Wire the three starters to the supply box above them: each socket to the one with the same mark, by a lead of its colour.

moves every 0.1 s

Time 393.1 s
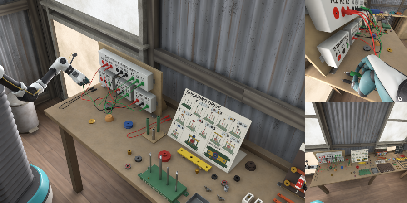C536 R390794714537584540569504427002t517534607i518556608m507545562r490543556l478542551e310770648

R537498488502507500500t501507496i501493496
R535500480t501508496i501492496
R534499476t501506497i501495497
R533500476
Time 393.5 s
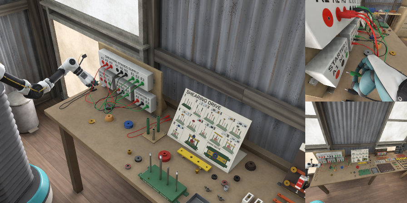C536 R403794709540583539564506423002t517534607i518556608m507545562r490543556l478542551e319766646

R534501477
R530502482
R526502487
R517501492
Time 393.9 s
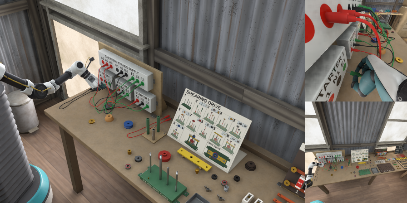C536 R418796700540583539564506423002t518534607i519556608m507545562r490543556l478542551e327763642

R507500496
hold
hold
hold
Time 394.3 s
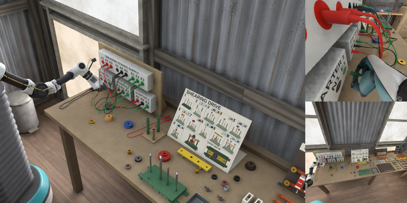C536 R420796699540583539564505423002t518534607i519556608m507545562r490543556l478542551e328762642

hold
R498498499
R498497498
hold
hold
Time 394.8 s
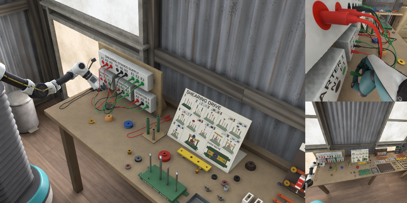C536 R420796699540583539564505423002t518534607i519556608m507545562r490543556l478542551e328762642

hold
R501497501500501499500
R502496502501502498500
R502497502501502498500
R501497501
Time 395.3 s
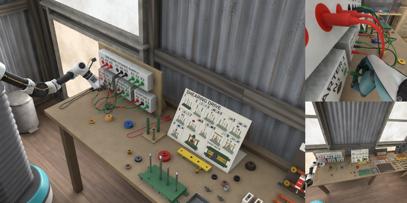C536 R421796700542582539562505422002t518534607i519556608m507545562r490543556l478542551e328762643

R501497502
R501497502
R501496502
R501493501
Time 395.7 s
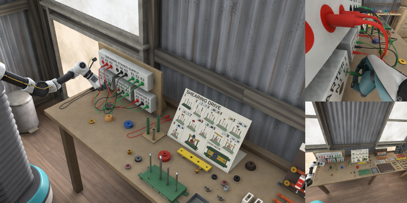C536 R422795701542582539562505422002t518534607i519556608m507545562r490543556l478542551e328761645

hold
Ri501494497
Rt501507497i501493497
Rt501506497i501494497
Rt501507497i501493497
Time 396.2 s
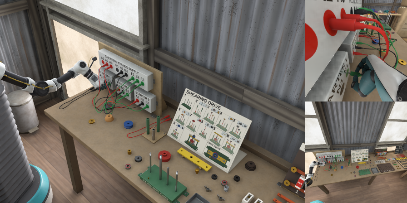C536 R422795701542582539562505422002t517534607i518556608m507545562r490543556l478542551e329760645

R500497501t502513493i503488493m500500501r500500501l500500501
R501498502t503520488i504482488m500500502
R501498503t504526482i505477482m500500501
R501498503t505527481i506476481l500500499
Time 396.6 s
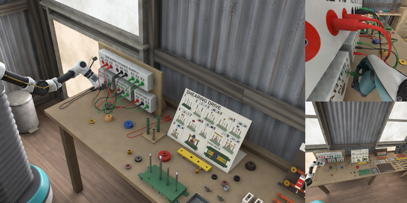C536 R422795701542582539562505422001t517534606i519556608m507545564r490543557l478542552e329760646

R502497504m500500499r500500499
R502498505
R501497505
R502497506
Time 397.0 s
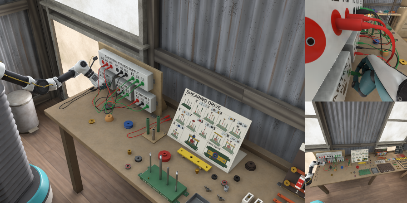C536 R423795702542582538562505422000t517535606i518556608m507545563r490543556l478542551e329759648

R503497507
R503497508
R503498509
R503498509
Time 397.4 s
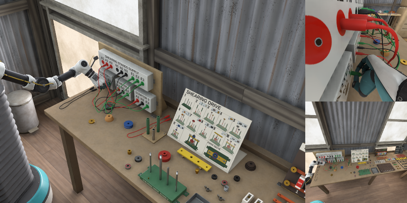C536 R424795703542582538562504422000t515536606i518557608m507545563r490543556l478542551e329757650

R501498508
R501498508
hold
hold
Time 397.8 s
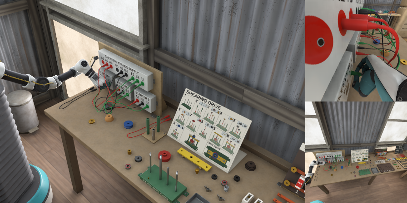C536 R424794704542582538562504422000t515536606i518557608m507545563r490543556l478542551e329756650

R500498505t506524484i506475482
R500498503t505521487i505479485
R499498501t504518489i504481488
R499498500t504516491i504483490
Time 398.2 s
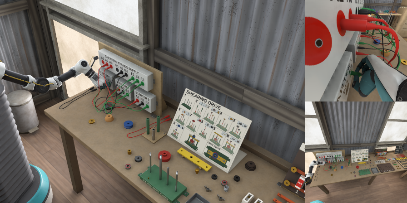C536 R424794703542582539562505422000t515536606i518557608m507545563r490543556l478542551e329757649

R498498500t504515492i503484491
R498498500t504514492i503485491
Rt503510494i502490494m500500502r500499502l501500501
Rt502502498i500499498m500499507r500498506l501499503
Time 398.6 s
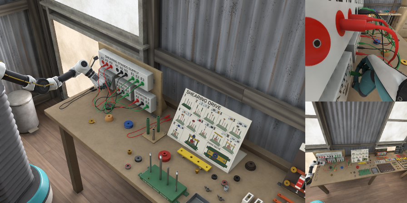C536 R424794703542582539562505422001t516535606i519556608m507545563r490543556l478542551e329758649

R495497497t501496500i499506499m500499507r500498505l501497506
R491496492t501496501i499507500r500499507l501498507
R488497488t501495501i500506500m500500502r500499505l500499505
R488496488t501498500i500503500m500500502r500500504
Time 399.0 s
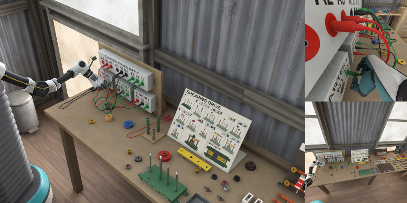C536 R421794701542582539562505422008t517531607i518563608m507544570r490540564l479539558e328761645

R488495489499500500500i499500500m500500504l500500501
R488494490498499501500t500501500i500499500
R487492494496497502500
R486490497494496503500
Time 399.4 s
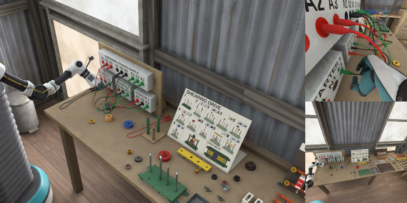C536 R416792697540584537564503424008t518531607i518564608m507543574r490541566l479539559e328764639

R485490501494495503500
R484492504495495502500t499493500i499506500
R484495506497496501500t497482504i497517504
R483497507498497501500t496481510i497519509
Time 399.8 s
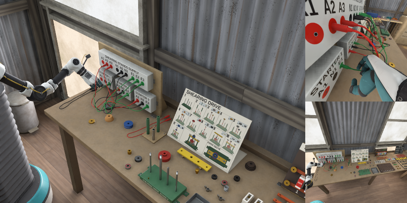C536 R411790698536587533568500427018t517524608i517570609m507544574r490541566l479539559e326765640

R483498509499497501500t497485509
R483500509500497500500i499507505
R484502509500497499500t500496502i500503502
R484504508500497499500
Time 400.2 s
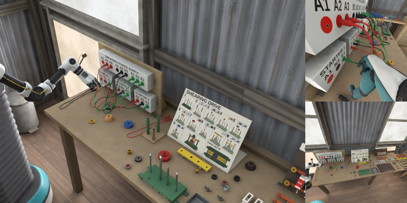C536 R404791703534588534572499430042t514508617i515586618m507544574r490541566l479539559e322767641

R485506507499497499500t501499500
R487507506499497499500t501500500
R489510505499497498500
R491510503498498498500
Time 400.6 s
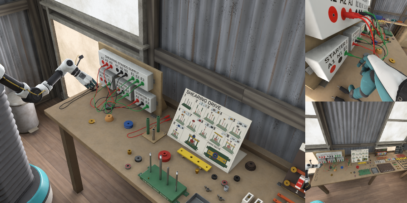C536 R399795705534587534575497434042t515508617i515586618m507544574r490541566l479539559e317769641

R493512502498498498500
R495512501498498498500
R495513500498498498500
R496513500498499497500
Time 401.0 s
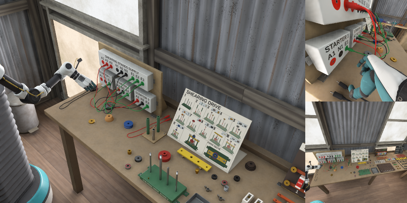C536 R398800706535588533576493435042t515508617i515586618m507544574r490541566l479539559e314771641

R496512500498499497500
R496511500499499498500
R497506500
hold
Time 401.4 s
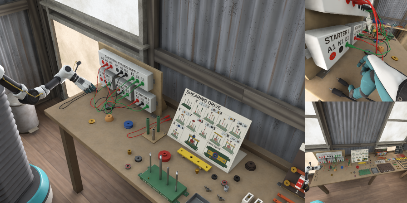C536 R397805706538587531576490436042t515508617i515586618m507544574r490541566l479539559e312772641

hold
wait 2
R505500505499500499500
R510502511
R511505513500500499500
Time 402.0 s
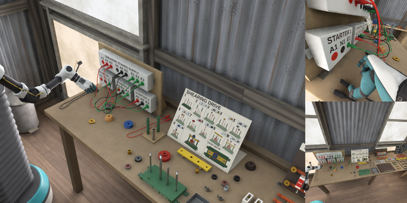C536 R399806708538587531576489436042t515508617i515586618m507544574r490541566l479539559e313770644

R508507510
R504509505
R502507503t500502496i500497496
R501506500500500499500t500503500i501496500
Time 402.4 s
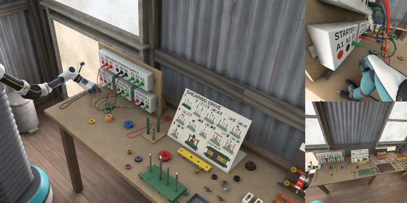C536 R402810711538587531576489436041t515509616i515585617m507544574r490541566l479539559e314768648

R501503499t500507499i501493499m500500498r500500498l500500498
R501503498499500499500t500508499i501493499m500500497r500500497
R502504498t500507498i501494498m500500497l501500497
R502504498499500499500t499505499i500496499m500500497r500500497
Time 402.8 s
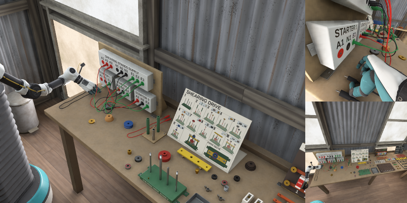C536 R402811711539587531576488436029t517516614i516577615m507544571r490541564l479539557e315767649

R501504498499500498500t499503499i500498499m500500497r500500497l501501498
Rt499504499i500497498m500500497l500500498
R498502499498500499500t498502499i500499498m500500497r500500497l500500498
R497501499498500499500t498505498i500496497m500500497l500500498
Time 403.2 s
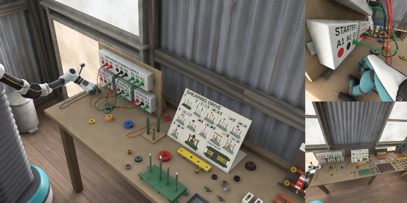C536 R403812711541586530576486437024t518520612i516573613m507544568r490540560l479540554e315767649

R496501500498500498500t498502499i500499498m500500497r500500497l500501498
R496500499498500498500t498504498i500497498m500500497r499501498l500501498
R496500499498500498500t499506494i502493493m500500497r499501498l500501498
R496500499t500508493i502492493m500501498
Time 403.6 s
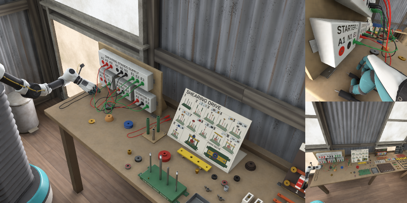C536 R402812711543586528576483437017t517525609i517569609m507544564r490541558l479541552e314767650

R496500500t501508494i502492495m500501498r500501498l500501499
R497500500503500503500t501507497i501495499m500501499l500501499
R498502500506500507500t500503500i500498501m500501499r500501499
R498503500507500509500t500504500i500496500r500502499
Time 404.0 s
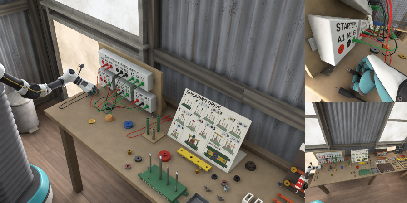C536 R401814711539587531576488436004t518534604i519561605m507545562r490542556l478542551e314768649

R498503500507500509500t501505499i501495499
R498501500505500506500t499496503i499503503m500498512r500498510l501497509
Rt499494503i499505503
Rt499493503i499505503
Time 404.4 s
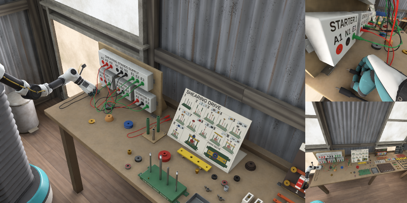C536 R401814712532587537577499436004t518534605i518562607m507543571r490540563l479539557e315768648

Rt499501502i500497502
R499501499i500496501r500500501
Ri500495500
Rt500503500i501494500
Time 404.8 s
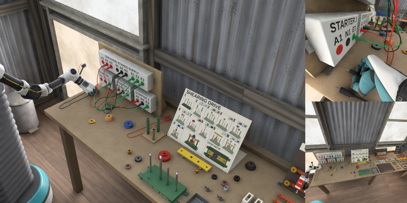C536 R400814712532587537577499436003t518534607i518560608m507543574r490540566l479539560e315768648

Rt500500499i501498499
Rt500504497i501495497m500500499r500500498l500500498
Rt500508495i501493495m500500497r500500497
Rt500510495i501492495l501500497
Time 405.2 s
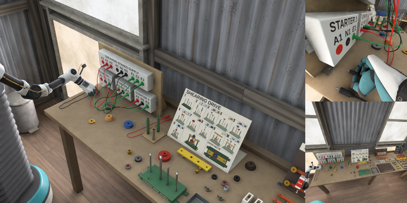C536 R401814712532587537577499436001t518534605i519557607m507543572r490540564l479539558e315768648

Ri501491496m500500497r500500497l501501497
Rt501509497m500500497r500500497
Rm500500497l501500498
Rm500500497r500500497l500500498
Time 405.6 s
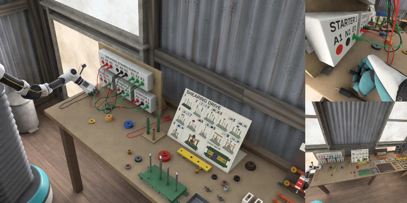C536 R401814712532587537577499436000t518535605i518557607m507544569r490540561l479540555e315768648

hold
Rm500500497r500501497l500500498
R498494499
R497483498m500500497r500501498l500501498
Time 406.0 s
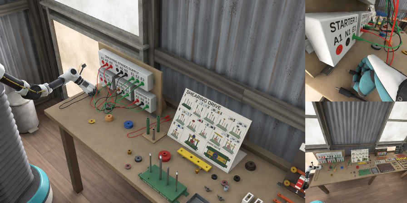C536 R401814712531588537577499436000t518535605i518557607m507544565r490541558l479539553e315768647

R499470496499501498500t501507497i502493496m500501498
R502464493497502495500t500504499i501496498r499501499
R507463489494503492500t500503499m500501499l500501499
R513464487491503489500r500501499
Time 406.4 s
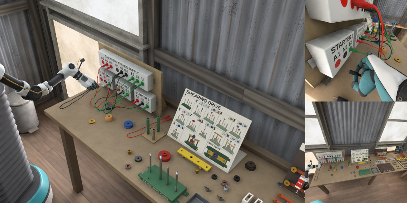C536 R402802709537587532575492435002t518535606i519558608m507545563r490542557l478541551e316768646

R519471489492503489500r500501499
R523484493495503492500
R520493497497502496500
hold
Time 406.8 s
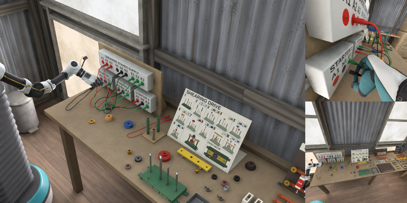C536 R412794706548585523571478433002t518534606i519558608m507545563r490543556l478541551e320765648

R501498500
hold
hold
R500498500501501500500
